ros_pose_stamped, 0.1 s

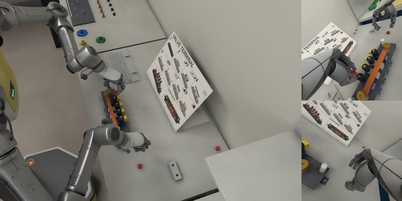R 525 -237 92, 0 0 -100, 100 0 0, 49, tips 13 18 134, 26 84 135, 6 84 135, -11 44 71. L 513 67 135, 1 0 -100, -87 49 -1, 12, tips 16 -36 134, 25 -64 135, 7 -64 135, -11 -47 60. Base. Camera 380 -796 1221, 21 56 -80, 95 -32 2
right_pose: {position: {x: 0.5250, y: -0.2371, z: 0.0916}, orientation: {x: -0.708, y: -0.706, z: 0.001, w: 0.002}}
right_gripper: {position: 0.0493}
right_thumb: {thumb_x: 0.0133, thumb_y: 0.0183, thumb_z: 0.1340}
right_index: {index_x: 0.0261, index_y: 0.0839, index_z: 0.1350}
right_middle: {middle_x: 0.0064, middle_y: 0.0837, middle_z: 0.1349}
right_ring: {ring_x: -0.0109, ring_y: 0.0438, ring_z: 0.0709}
left_pose: {position: {x: 0.5135, y: 0.0670, z: 0.1347}, orientation: {x: -0.506, y: 0.862, z: -0.004, w: 0.002}}
left_gripper: {position: 0.0115}
left_thumb: {thumb_x: 0.0162, thumb_y: -0.0360, thumb_z: 0.1341}
left_index: {index_x: 0.0254, index_y: -0.0638, index_z: 0.1354}
left_middle: {middle_x: 0.0066, middle_y: -0.0638, middle_z: 0.1354}
left_ring: {ring_x: -0.0107, ring_y: -0.0470, ring_z: 0.0602}
base: {forward: 0.0000, left: 0.0000, turn_left: 0.000}

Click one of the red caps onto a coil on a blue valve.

right_pose: {position: {x: 0.5265, y: -0.2763, z: 0.0646}, orientation: {x: -0.708, y: -0.706, z: -0.001, w: -0.001}}
right_gripper: {position: 0.0496}
right_thumb: {thumb_x: 0.0131, thumb_y: 0.0183, thumb_z: 0.1340}
right_index: {index_x: 0.0262, index_y: 0.0847, index_z: 0.1350}
right_ring: {ring_x: -0.0109, ring_y: 0.0437, ring_z: 0.0710}
left_pose: {position: {x: 0.5080, y: 0.0628, z: 0.1230}, orientation: {x: -0.501, y: 0.865, z: -0.003, w: -0.002}}
left_gripper: {position: 0.0000}
left_thumb: {thumb_x: 0.0151, thumb_y: -0.0509, thumb_z: 0.1293}
left_index: {index_x: 0.0240, index_y: -0.0568, index_z: 0.1336}
left_middle: {middle_x: 0.0064, middle_y: -0.0571, middle_z: 0.1326}
